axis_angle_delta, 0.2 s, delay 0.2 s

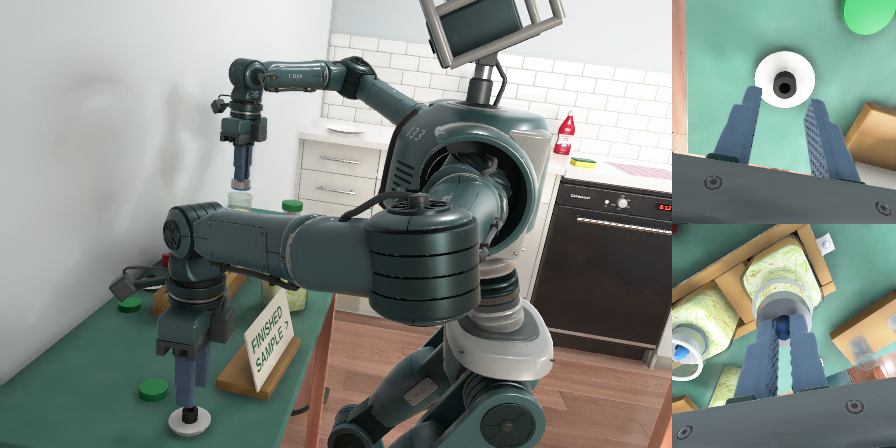R 470 -190 198, -1 1 -100, -27 -96 0, 11. L 355 368 58, 0 0 -100, -1 -100 0, 34. Base. Camera 145 936 485, 9 -95 -31, -98 -13 11

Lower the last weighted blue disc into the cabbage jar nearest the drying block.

right position: 0.0 0.2 -3.4; rotation: -0.83 0.55 0.00 0.7; gripper: 0.7
left position: 0.0 0.0 0.0
base: 0.0 0.0 0.0
